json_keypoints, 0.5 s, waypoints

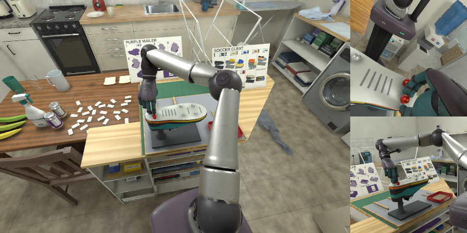R 538 65 232, 1 1 -100, -92 39 0, 22, tips 15 28 124, 24 65 126, 6 65 125, -10 40 66, -22 39 60. Base. Camera 18 130 769, 62 -21 -76, -31 -95 0
{"arm": {"points": [536.8, 64.4, 351.9, 556.6, 57.1, 231.9, 518.5, 73.5, 231.8], "thumb": [15.2, 28.4, 124.5], "index": [23.9, 64.5, 125.7], "middle": [6.3, 65.3, 125.4], "ring": [-9.8, 40.4, 66.2], "little": [-21.6, 39.4, 59.8]}, "base": [0.0, 0.0, 0.000]}

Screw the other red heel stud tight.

{"arm": {"points": [536.5, 67.4, 351.1, 551.0, 61.1, 231.1, 522.0, 72.9, 231.1], "thumb": [15.2, 33.4, 124.5], "index": [23.9, 58.6, 125.7], "middle": [6.3, 60.3, 125.4], "little": [-20.8, 39.6, 59.1]}, "base": [0.1, 0.2, 0.000]}
